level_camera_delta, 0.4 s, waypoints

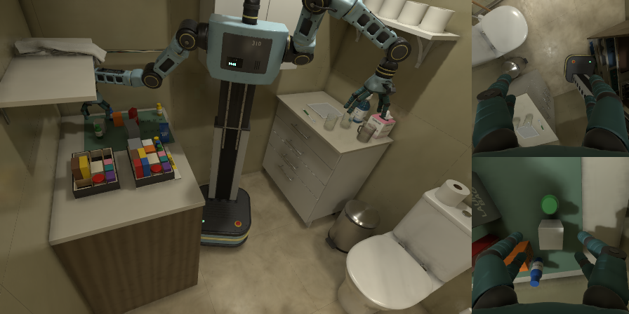R -627 754 1132, 0 100 0, -97 0 -24, 81, tips 18 -49 131, 19 48 131, -19 48 131, -19 -48 131. L 547 401 837, 0 100 0, -100 0 0, 112, tips 19 66 131, 19 -66 131, -19 -66 131, -19 66 131. Base. Camera 863, 8 64 77, 99 -13 0

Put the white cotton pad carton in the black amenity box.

R499510502500500500493t500501500i500498500m500498500r500502500 L500500500 B500500500
